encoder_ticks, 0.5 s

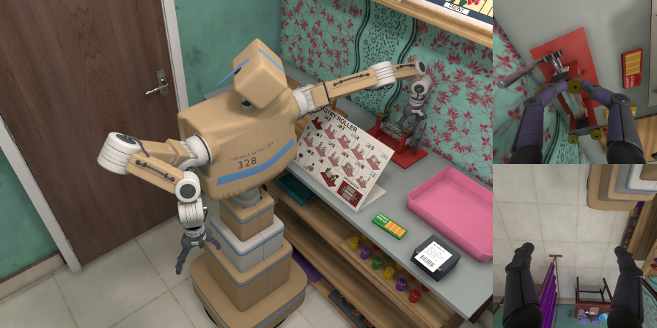R joints -13 134 16 133 -56 28 64, 274 -383 229, 0 0 -100, 0 100 0, 126, tips 0 -74 146, 0 74 147. L joints -56 129 -72 53 64 42 -129, 224 738 162, -1 1 -100, -32 -95 0, 18, tips 0 17 145, 0 -17 146. Torso joints 503. Base. Camera 961 -687 1345, -58 42 -69, 60 80 -2
1903,3571,2230,3566,1407,2361,2774,126,0,-74,146,0,74,147,1408,3515,1233,2646,2773,2530,576,18,0,17,145,0,-17,146,503,0,0,2048

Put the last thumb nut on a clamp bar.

1902,3572,2231,3565,1407,2361,2774,126,0,-74,146,0,74,147,1453,3522,1268,2694,2676,2565,775,27,0,22,145,0,-21,146,503,0,0,2048
